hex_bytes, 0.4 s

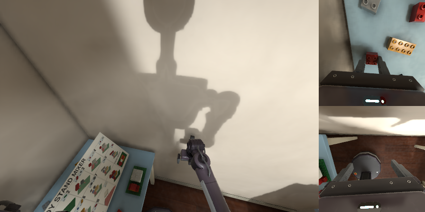R 180 725 268, 0 100 0, 99 0 -10, 110. L -676 853 -47, 0 100 0, 96 0 -29, 32. Base. Camera 873, 0 68 74, 100 0 0

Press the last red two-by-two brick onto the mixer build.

8008008008008008000007FE8017A7800800800D56800800800
